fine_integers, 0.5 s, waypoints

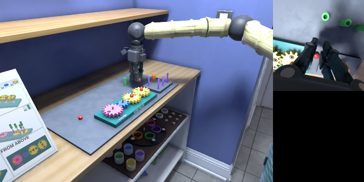R 837 -278 82, 1 0 -100, 2 -100 0, 16. Base. Camera 215 474 491, 57 -69 -45, -77 -64 0
83684,-27779,8181,-31391,-241,-118,1593,0,0,0

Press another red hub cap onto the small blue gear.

77605,-11868,9892,-31164,4231,-27,0,4,1,2
